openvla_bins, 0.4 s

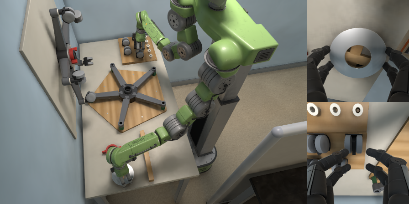R -107 -384 1675, -15 59 79, 24 80 -55, 34, tips 19 -25 146, 18 24 145, -18 24 145, -18 -24 146. L -166 387 1258, -1 57 82, 48 72 -50, 108, tips 19 62 147, 18 -62 146, -18 -61 146, -18 63 146. Base. Camera 1259, 1 -57 -82

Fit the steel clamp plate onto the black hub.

175 134 155 124 119 143 63 128 128 128 128 128 128 128 128 128 128 128 128 129 117 116 128 128 128 184 128 117 130 128 141 128 128 141 128 128 112 128 128 128 128
